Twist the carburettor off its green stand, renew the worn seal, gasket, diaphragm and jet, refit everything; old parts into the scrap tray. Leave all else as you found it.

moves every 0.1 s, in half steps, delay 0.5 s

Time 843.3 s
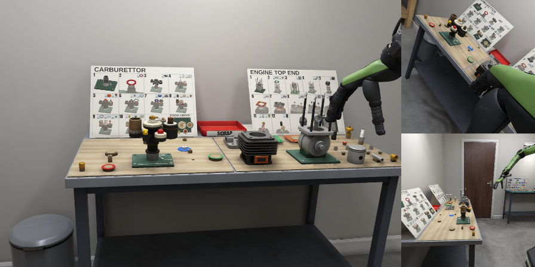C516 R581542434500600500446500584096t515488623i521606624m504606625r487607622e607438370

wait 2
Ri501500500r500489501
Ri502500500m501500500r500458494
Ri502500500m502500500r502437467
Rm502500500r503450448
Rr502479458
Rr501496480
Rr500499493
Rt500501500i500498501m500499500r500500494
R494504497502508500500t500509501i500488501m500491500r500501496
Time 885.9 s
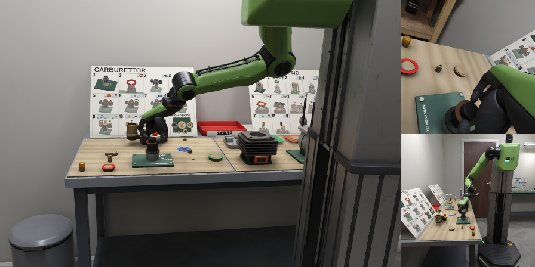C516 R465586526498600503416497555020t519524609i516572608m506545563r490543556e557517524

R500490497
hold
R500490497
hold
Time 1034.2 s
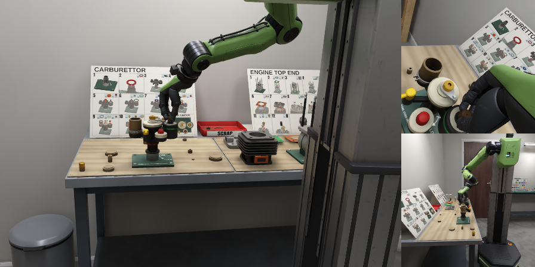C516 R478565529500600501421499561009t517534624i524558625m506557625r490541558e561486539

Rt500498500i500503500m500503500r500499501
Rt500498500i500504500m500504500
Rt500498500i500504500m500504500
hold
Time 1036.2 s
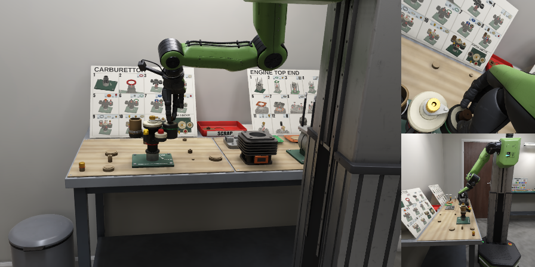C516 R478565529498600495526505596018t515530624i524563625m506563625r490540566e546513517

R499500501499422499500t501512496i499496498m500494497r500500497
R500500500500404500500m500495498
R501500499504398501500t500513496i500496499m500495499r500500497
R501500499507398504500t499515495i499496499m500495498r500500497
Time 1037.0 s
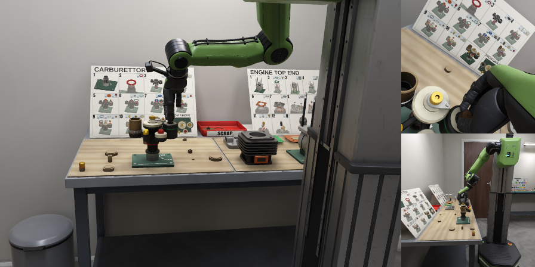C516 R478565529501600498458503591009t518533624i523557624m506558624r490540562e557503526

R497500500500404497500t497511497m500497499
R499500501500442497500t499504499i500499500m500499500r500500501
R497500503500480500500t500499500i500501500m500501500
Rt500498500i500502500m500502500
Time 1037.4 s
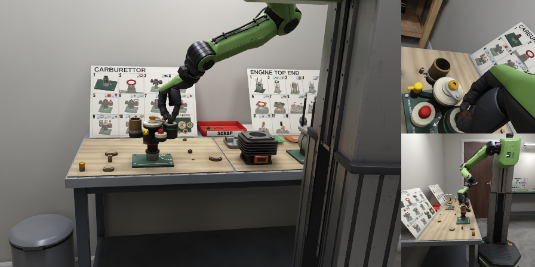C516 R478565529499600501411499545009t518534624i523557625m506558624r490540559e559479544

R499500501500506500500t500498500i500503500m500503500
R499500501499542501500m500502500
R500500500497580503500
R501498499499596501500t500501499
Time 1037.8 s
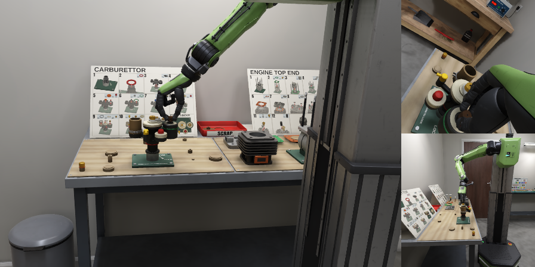C516 R478565529500600501400500501011t518532624i523558625m506558624r490541559e551466551

R501498499500600500500
R499500499497600497500
R497500500494600495500i500501500m500501500
R497500503493600496500t499500500m500502500r500500502
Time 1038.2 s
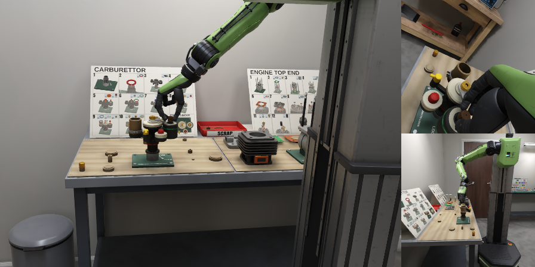C516 R478565529500600500405499532016t518529624i523561625m506561624r490541559e557474547

R499500504494600497500t498499501i500502501m500502501r500499504
R502498504499602499500t497499501m500502501r500500505
R501498501501594501500t498502501i501498501m500497501r500500505
R500498500503556500500t498504500i501495500m500495500
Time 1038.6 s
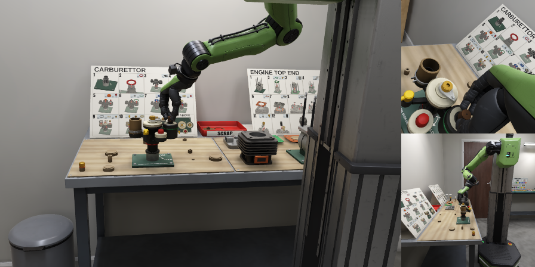C516 R478565529501600498454502589015t518531623i523561625m506561624r490541559e559499529

R500498503501518499500t499505500
Rt500502499i500498499m500499499
R501498501499492499500t501507498i499497499m500497498r500500498
R501500501499456499500r500500497
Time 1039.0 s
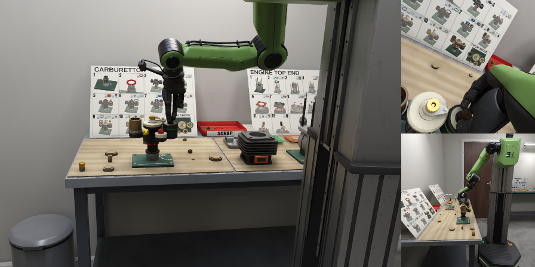C516 R478565529497600496526505596017t516530624i523562626m506563625r490540565e546513517

R499500501499420499500t500508498i499497499r500500497
R500498500503404500500t500509497r500500497
R501500499504400501500t499511497i499497499m500497499r500500497
R501500499506398503500t498513496i499497499r500500497
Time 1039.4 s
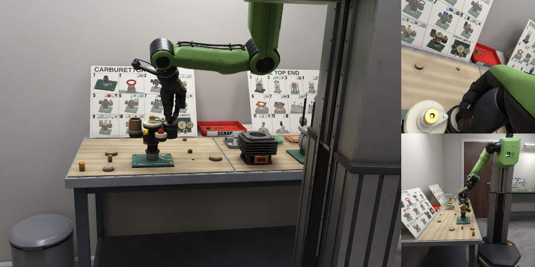C516 R478565529498600496528505596011t515533624i524558625m506560625r490540565e544514517

R500500500507398504500t498514495i499496498m500496498r500500497
R501500501504396504500t498516494i499495498r500501497
R501500501501396501500t497516494r500501497
R499500501501398499500
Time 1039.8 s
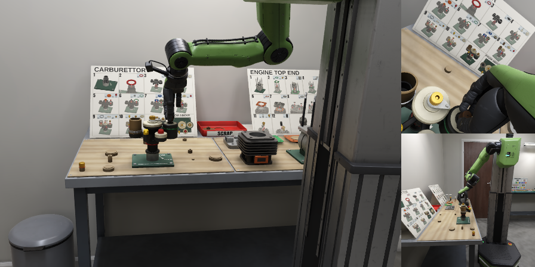C516 R478565529501600497467503594010t518533624i523557625m506559624r490540562e557503526

R497500503503404497500t497511497i500496499m500497499
R497500503501440499500t499504499i500499500m500499500r500500501
Rt500499500i500501500m500501500
Rt500498500i500503500m500502500
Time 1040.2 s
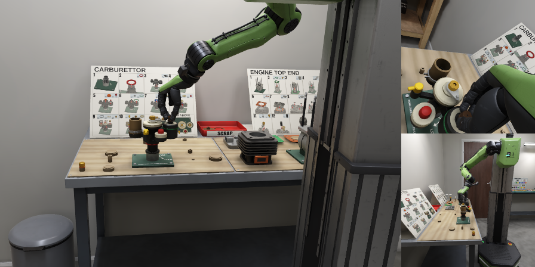C516 R478565529499600501411499545009t518534624i523557625m506559624r490541558e559479544

R500500503499508499500t500498500i500504500m500503500
R499500501497542500500
R500500500497578503500
R501498499500596503500m500501500
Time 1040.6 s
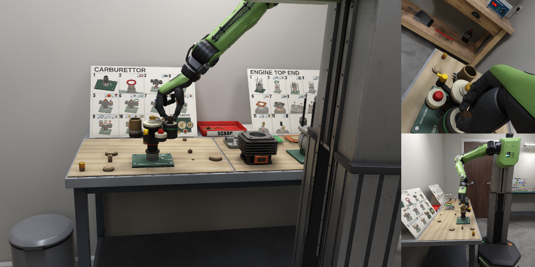C516 R478565528500600502400500501011t518532624i523557625m507559624r490541558e551466551

R501498499500600500500t500501499
R499500499497602497500t499501499i500501500
R494500500494600495500t498500500i500502500m500501500r500499504
R496500502493600496500r500499505
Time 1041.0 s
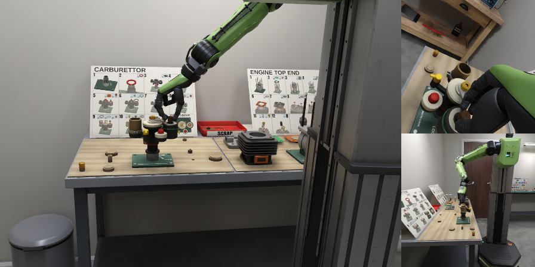C516 R478565529500600500405500532017t518529625i523561625m507562624r490541558e556474547

R500500503494600497500t498499501i500502501m500501501r500499506
R503498506499600499500m500501501
R503498503501594501500r500500503
R501498501504558501500
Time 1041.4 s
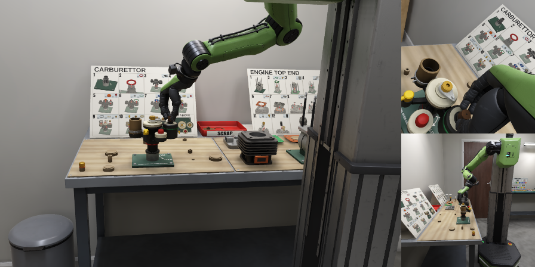C516 R478565529501600498454502589017t517531624i523562625m507562624r490541559e559500529

R500498503503520500500
hold
hold
hold
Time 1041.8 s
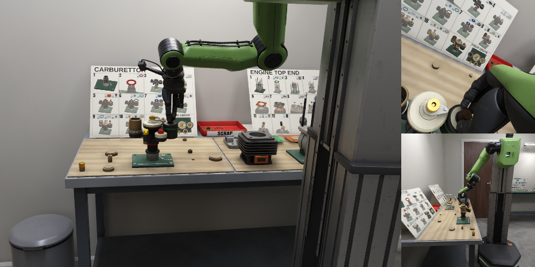C516 R478565529497600496526505596019t516529625i523564626m507564625r490540565e546513517

hold
Rt499506500i500494500m500495500
hold
R500500500499498499500t500502499i500498499m500499499
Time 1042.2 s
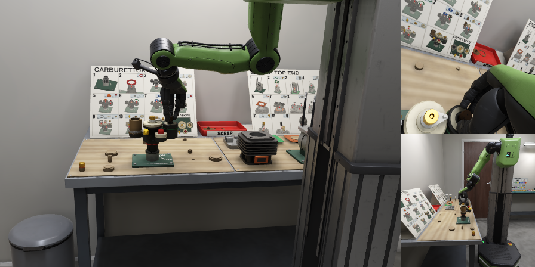C516 R478565529497600497534504594019t516529625i523564626m507564625r490540566e544514517

R500500500499492499500t501506498i500498499m500499499r500500499
R499500501499458499500t501512496i499496498m499496498r500500497
R499500501499422499500t502517494i499493497m499493497
R500500500501404499500r500500497
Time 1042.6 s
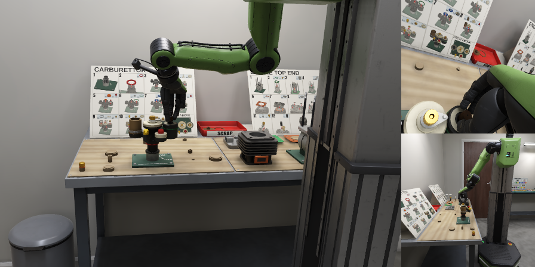C516 R478565529497600497534504594013t515532625i523560626m507560626r490540566e544514517

R501500499504398501500t500517494i500496499r500500497
R500500500507398504500t498517494m500495498
R500500500507398504500r500500497
R501500501504398504500t497516494
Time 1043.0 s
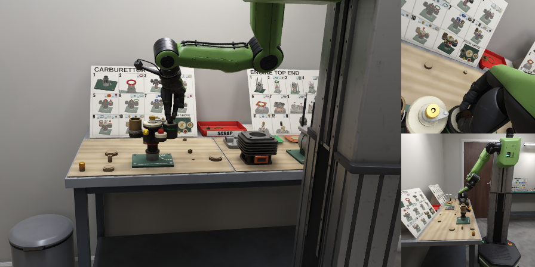C516 R478565529500600495504505600009t516534624i523557624m506559624r490540563e550511520

R500500503501396501500r500501497
R497500503501396499500t496516494
R496500502503406497500t497512496m500496498
R496500502501442499500t499504499i500499500m500499500r500499501
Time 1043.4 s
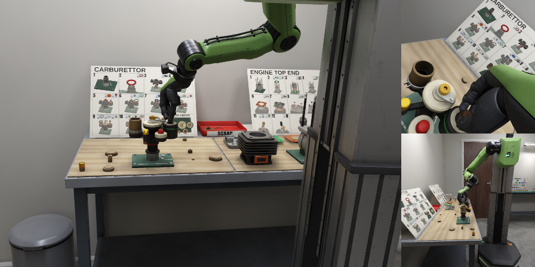C516 R478565529501600500434500575008t518534624i524556624m506558624r490540560e561493534

Rt500499500i500501500m500501500
Rt500498500i500503500m500502500
R497500503499506499500t500498500i500504500m500504500
R497500503497542500500m500503500
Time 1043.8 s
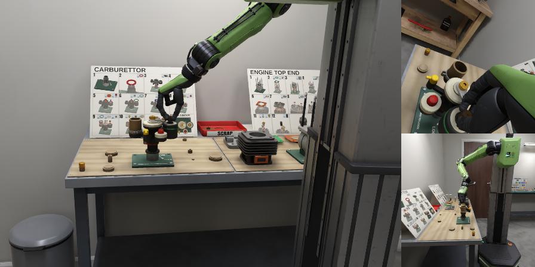C516 R478565528500600502401500510008t518534624i524556624m506558624r490541557e553469550

R500500503497578503500
R503498500499596504500t499501499
R501498499500600500500
R499500499497602497500t500502499
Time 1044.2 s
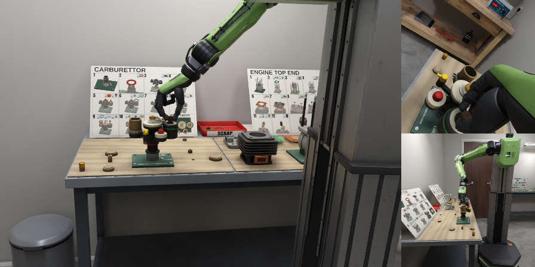C516 R478565529500600502400500503014t519531624i524559624m506560624r490540559e550466551

R496500499494600495500t500501500i500501500r500500501
R496500502493600496500t499500500i500502500r500500503
R499498501494602497500t498499501m500501501r500500504
R503498503497602500500i500502501r500500505
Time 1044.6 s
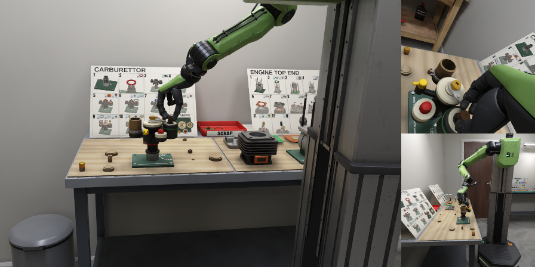C516 R478564529499600500424499565016t518530624i524560625m506562624r490540559e561487539

R501498501501594501500t498502501i500498501m501498501r500500505
R501498501503556500500t499505500i500497500m501496500
R500498503501518499500t499504500i500497500m500498500
Rt500505498i499499499m500498498r500500499
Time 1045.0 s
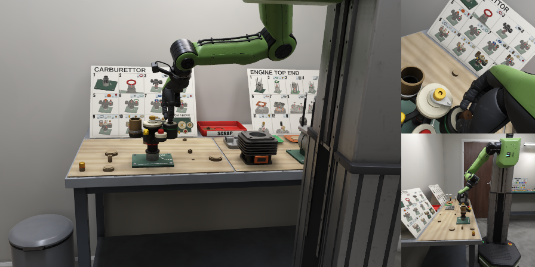C516 R478565529500600495490505599017t517530624i524562625m506562625r490540561e553509523

R501500501499492499500t501509497i499497499m499496498r500500497
R500500503499456499500t501507497i499498499m500497498
R499500501499420499500t500507498m500498499r500500497
R500498500500402500500t500509497i500498499m500498499r500500497
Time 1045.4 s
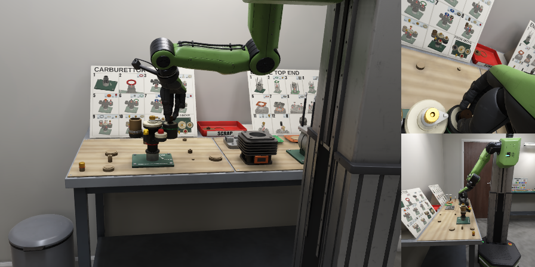C516 R478564529498600497534504594013t515533625i524560625m507561626r490540566e544515517

R500500500504398501500t499511497i500498499m500497499
R500500500506398503500t498513496i500497499r500500497
R501500499507398504500t498515495m500497499
R501500501504396504500t497516494i500497499m500496498r500501497
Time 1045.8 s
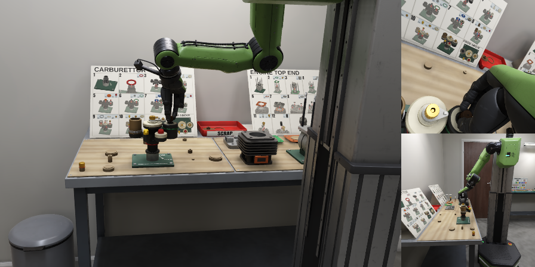C516 R478565529500600495504505600010t517533624i523558624m506559624r490540563e550511521

R500500503501396501500
R499502501503398497500r500501498
R496500502504406496500t497511497i499498500m500497499
R497500503501440499500t499504499i500499500m500499500r500500501
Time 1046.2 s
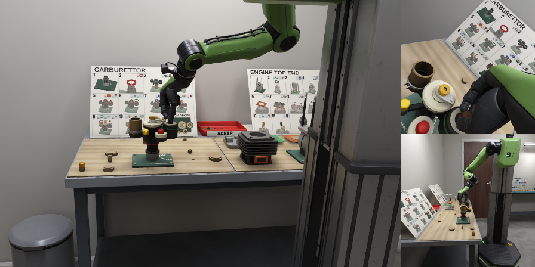C516 R478564529500600500434500575009t518534624i523557624m506559624r490540559e561493535

R497500503t500499500i500501500m500501500
Rt500498500i500503500m500503500
R497500503500506500500i500503500
R499500501497542500500
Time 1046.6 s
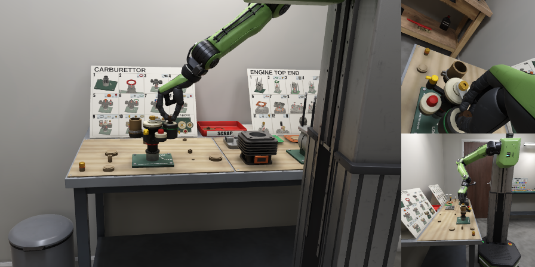C516 R478564528500600503401500511009t518534624i523556624m506559624r490541557e552468550

R501500501496578502500
R503498500497596503500t499502499
R501498499500600500500
R497500497497600497500
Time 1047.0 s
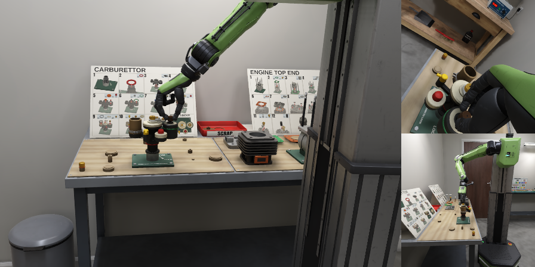C516 R478564529500600502400500508015t519530624i523559624m507561624r490541558e551466551

R496500499496600496500i500499500
R497500503494600495500
R499500504494600497500t499499501i500501501m500501501r500499503
R502498504499602501500t498499501i500503501m500502501r500499505
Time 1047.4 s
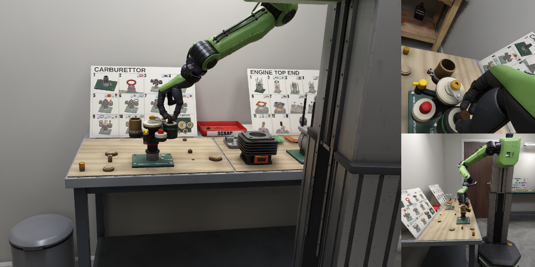C516 R478564529499600500424499565015t518531624i523560624m507561624r490541558e561487539

R503498503501594501500t497502501i500500501m500498501r500499507
R501498501503556500500t498505500i500497501m500496501r500500505
R501498501501518499500
Rt500504499i500500499m500499499
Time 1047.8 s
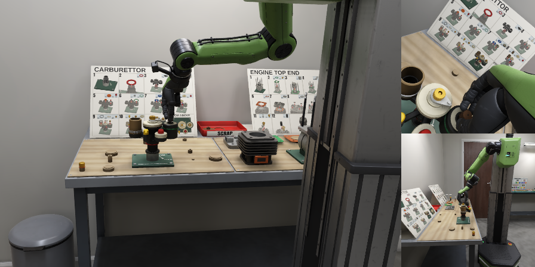C516 R478565529500600495490505599014t518531624i524559624m507562624r490541559e553508522

R501500501499492499500t501508497i499499498m499497497r500500498
R500500503499456499500t501511496i499498498m499496497r500500497
R500500503499420499500t501511496i499497499r500500497
R501498501501402499500t500513496i500496499m500496498r500500497
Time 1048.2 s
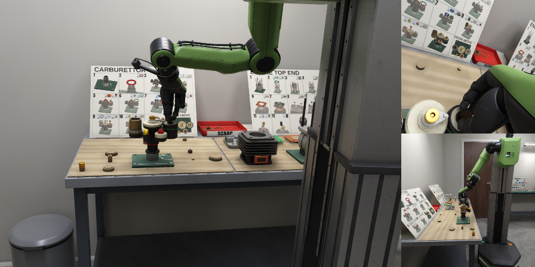C516 R478564529497600497534504594012t515533625i524559626m507561626r490540566e544514517

R500500500504398501500t499515495m500496498r500500497
R500500500507398504500r500500497
R500500500507396504500t498516494r500501497
R500500503506396503500r500501497
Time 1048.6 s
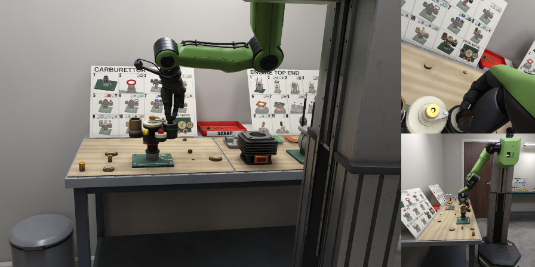C516 R478564529500600495504505600010t516534624i523558624m506560624r490540563e550510520

R500500503501398501500
R496500502501398499500t497516494r500501498
R496500502504404496500t497511496i499498499m500497499
R496500502503440497500t499504499i500499500m500499500r500500501
